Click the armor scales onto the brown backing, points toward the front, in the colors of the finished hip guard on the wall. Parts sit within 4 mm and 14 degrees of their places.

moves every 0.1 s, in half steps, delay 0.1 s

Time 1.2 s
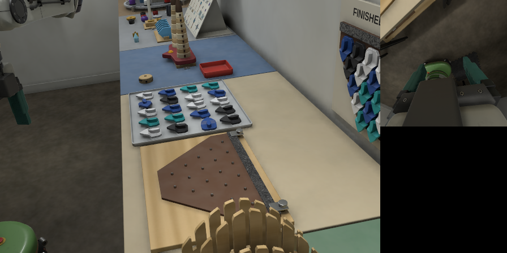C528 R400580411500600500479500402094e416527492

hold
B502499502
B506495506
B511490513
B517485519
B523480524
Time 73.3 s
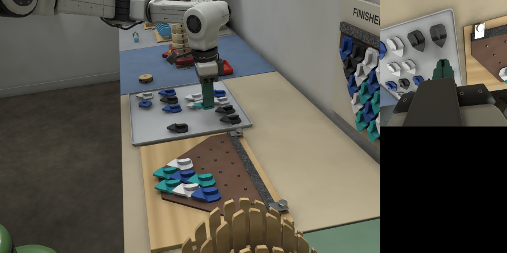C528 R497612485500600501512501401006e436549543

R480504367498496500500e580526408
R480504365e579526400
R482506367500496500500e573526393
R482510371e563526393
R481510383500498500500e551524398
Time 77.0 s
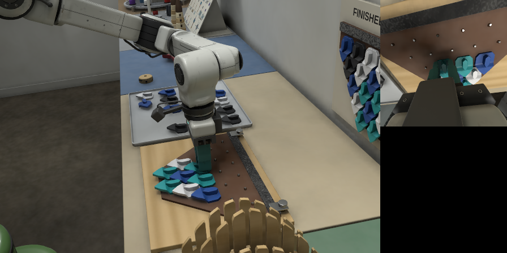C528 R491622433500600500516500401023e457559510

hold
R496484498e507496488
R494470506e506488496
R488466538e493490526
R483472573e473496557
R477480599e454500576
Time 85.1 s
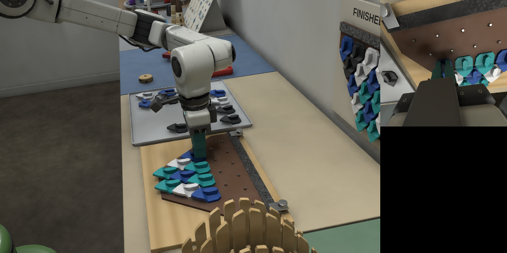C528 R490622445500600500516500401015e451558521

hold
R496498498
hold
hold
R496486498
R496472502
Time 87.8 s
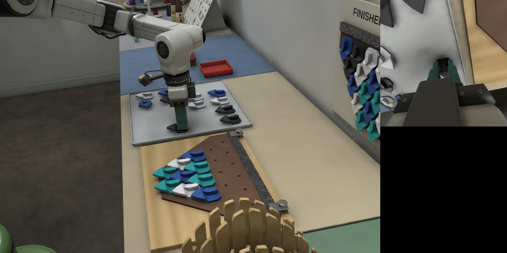C528 R478625489500600500501500400020e419555551

hold
hold
hold
hold
hold
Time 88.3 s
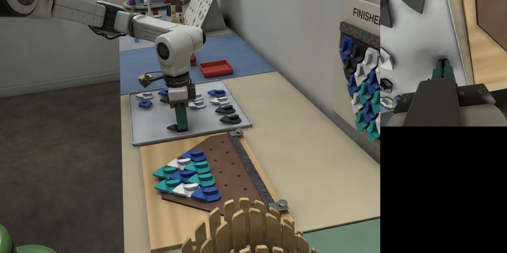C528 R478626489500600500501500400007e419555551

hold
R498484500
R498466494
R505450470e555490475
R515446441500498500500e582490456
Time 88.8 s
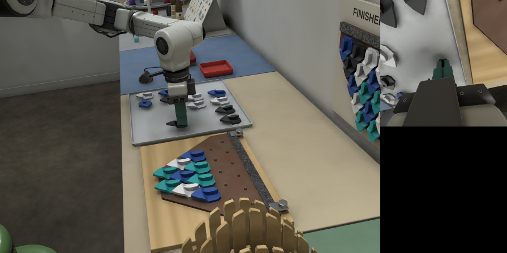C528 R479619486500600500501500400006e421552551

R524456411500496500500e601500433
R531470389498494500500e610510411
R534482379500494500500e607516399
R532488379500494500500e599514392
R532492379500494500500e587514388
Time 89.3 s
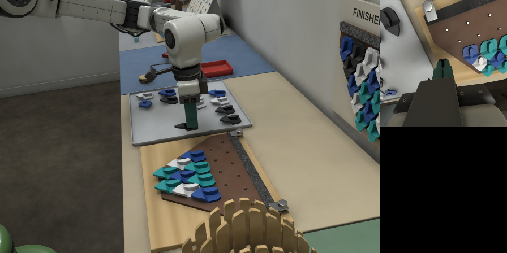C528 R488612459500600500505500400006e445551532

R534496377498494498500e577512385
R532500377498494498500e568510381
R532500379500494498500e558512377
R532504379500494500500e550508372
R532508379498494500500e540504372
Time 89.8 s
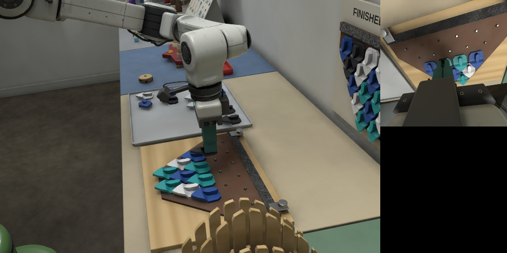C528 R498612427500600500511501401006e463551503

R531510387498494498500e530502377
R527510401498494498500
R517510427
R510508452
R505506478500498500500
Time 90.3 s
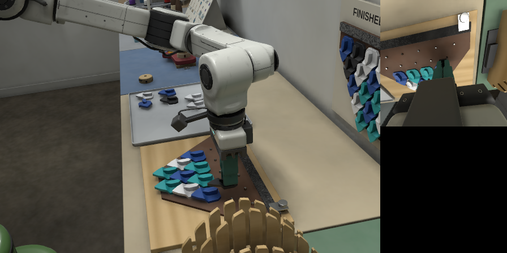C528 R505615404500600500515500401006e468550481

R500502494500498500500
hold
hold
R494514498
R494528498
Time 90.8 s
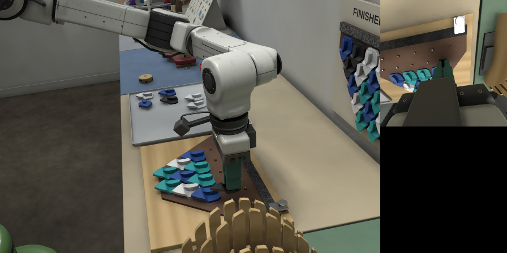C528 R505616404500600500516500401006e468551480

R494532498
R496524500
R496520500
R496520498
R496520498
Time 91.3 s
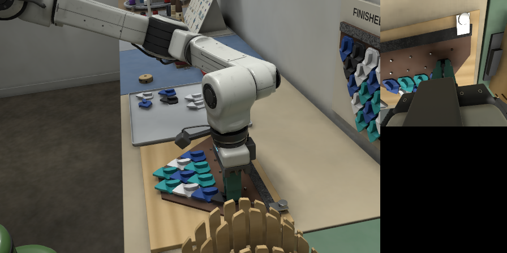C528 R505622404500600500516500401010e467554479

R496524498
R496512498
R496498498
R496496498e501500480
hold
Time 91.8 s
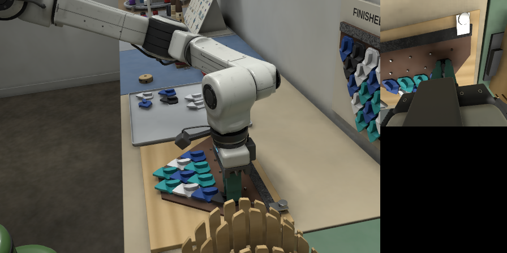C528 R505622404500600500516500401011e467554479

hold
R496496498500500500512
R496498498
hold
hold
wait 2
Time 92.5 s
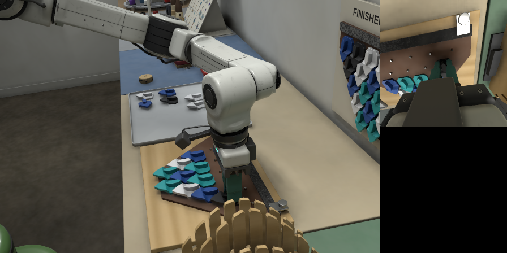C528 R505622404500600500516500401023e467553480

hold
hold
R496482500
R496468510
R492466546
R488474582
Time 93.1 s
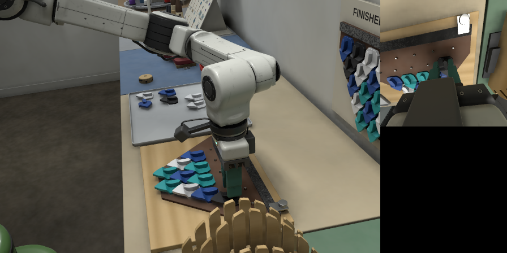C528 R505617408500600500516500401023e467552484

R487480608500498500500e482508585
R485486617500496500500e474508593
R486490621500494500500e466512591
R484494621e460514586
R484496621502496502500e456512580
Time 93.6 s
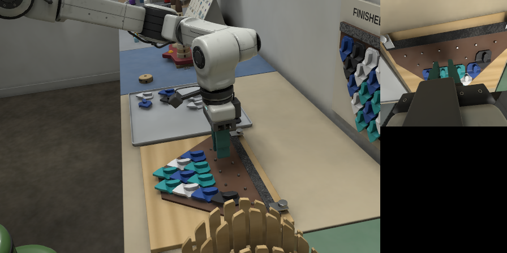C528 R501614440501600499519499402023e458552514

R484496623502496502500e453510574
R486498624500494502500e449508570
R486500622500494500500e449506562
R486500622502496500500e449506554
R486500622502496500500e450506546
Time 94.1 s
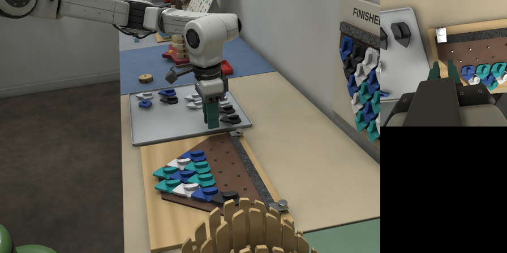C528 R498614473501600500524500403023e440552538

R484504621500496500500e450506540
R484506621500496500500e454502534
R486506624500496500500e461502526
R488506622500494500500e469504517
R487508616e478508509
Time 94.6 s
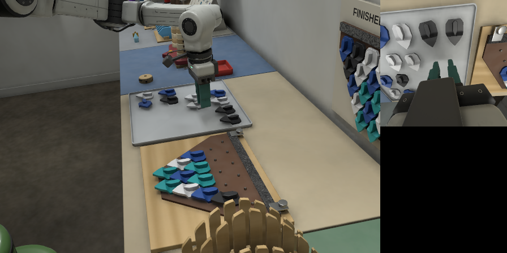C528 R494615507501600499528499404023e419550553

R487510602500496500500e490508502
R491510576500496500500
R494506548
R495504522
R498500506
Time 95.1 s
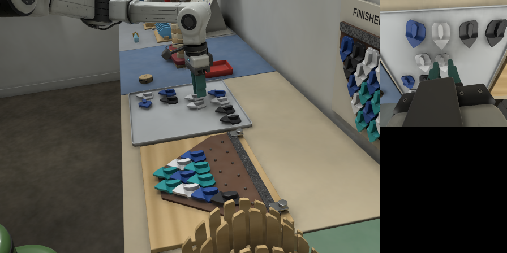C528 R492618525500600499530499405023e409549557

hold
hold
R498516498500498500500
R498534498500496500500
R498536498
R498526498500498500477
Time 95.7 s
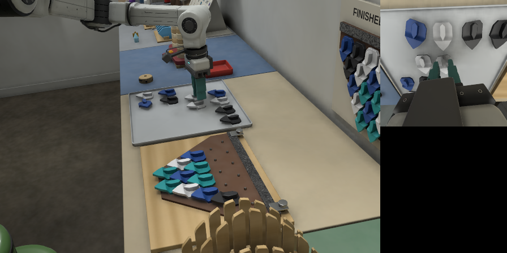C528 R492622525500600500531500405023e409552556

R496518498
R498510500
hold
R498500500
hold
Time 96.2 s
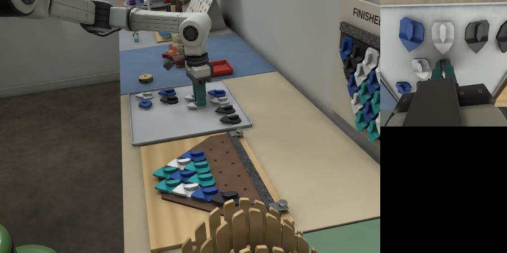C528 R492626525500600500532500405010e409554556

hold
hold
hold
hold
R498482500
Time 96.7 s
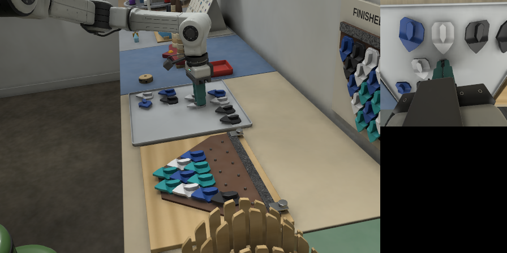C528 R492626525500600500532500405006e409554556

R498464494
R502448464500502498500e565486479
R505446428e581486470
R509458396500504500500e598498454
R510472378500506500500e607512441
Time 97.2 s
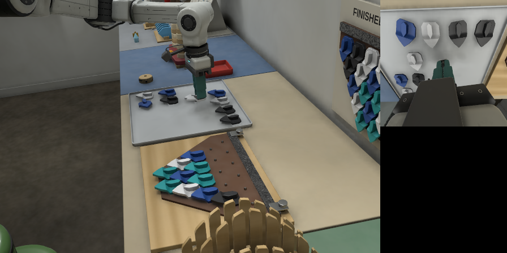C528 R494614511500600500530500405006e416549555

R508484370500506500500e609518431
R510488370500506500500e610516423
R510492368e606516415
R510494368498506500500e600518409
R508496368498506500500e595520400
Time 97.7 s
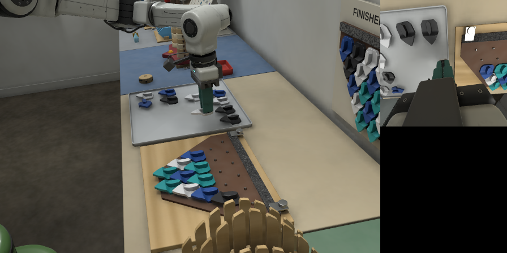C528 R497611477500600500525500403006e438550540

R508498370500506500500e589516396
R508500368500506500500e583514388
R508502368500506498500e575514383
R508504368498506498500e566514379
R508506370498506500500e556512376
